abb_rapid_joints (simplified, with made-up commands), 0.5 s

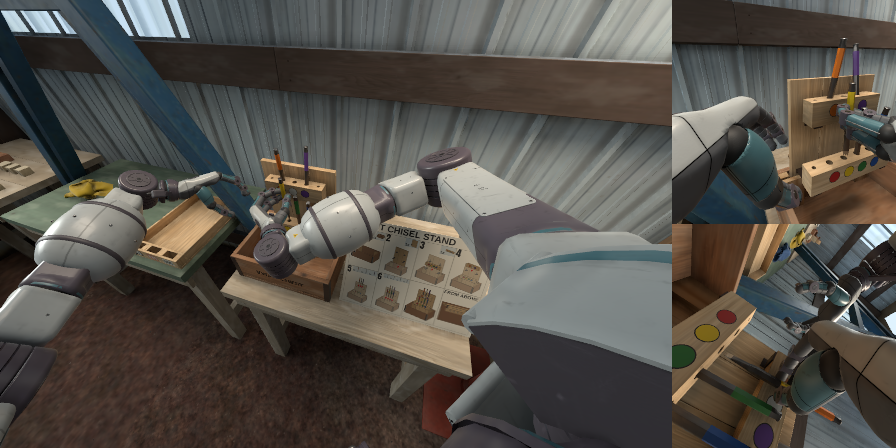R joints 84 43 -104 119 -24 -97 13, 698 -205 301, 61 -79 3, 79 61 -1, 7, tips 22 45 153, 30 72 154, 6 73 154. L joints 73 19 -56 59 114 -60 -34, 810 -78 260, -30 -56 -77, -53 77 -36, 69, tips 21 -13 153, 30 -102 154, 6 -103 154. Torso joints 552. Base. Head -32 44. Camera 121 -44 736, 61 -38 -69, -53 -85 0
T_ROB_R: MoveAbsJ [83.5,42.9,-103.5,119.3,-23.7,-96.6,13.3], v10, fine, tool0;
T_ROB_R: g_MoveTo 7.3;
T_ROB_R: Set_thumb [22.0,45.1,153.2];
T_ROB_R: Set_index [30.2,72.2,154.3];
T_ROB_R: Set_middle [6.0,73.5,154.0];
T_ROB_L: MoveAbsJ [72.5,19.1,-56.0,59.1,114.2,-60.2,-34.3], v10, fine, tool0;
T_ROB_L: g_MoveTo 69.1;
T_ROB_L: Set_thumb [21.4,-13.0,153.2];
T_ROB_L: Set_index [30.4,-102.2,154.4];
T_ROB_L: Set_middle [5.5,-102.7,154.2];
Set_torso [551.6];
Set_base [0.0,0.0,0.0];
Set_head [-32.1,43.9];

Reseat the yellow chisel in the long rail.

T_ROB_R: MoveAbsJ [83.4,43.0,-103.1,119.3,-23.5,-96.8,13.8], v10, fine, tool0;
T_ROB_R: g_MoveTo 0.0;
T_ROB_R: Set_thumb [22.2,55.6,149.9];
T_ROB_R: Set_index [29.8,65.3,152.3];
T_ROB_R: Set_middle [5.9,70.9,153.2];
T_ROB_L: g_MoveTo 69.2;
T_ROB_L: Set_thumb [21.2,-12.7,153.2];
T_ROB_L: Set_index [30.3,-102.3,154.4];
T_ROB_L: Set_middle [5.6,-103.3,154.3];
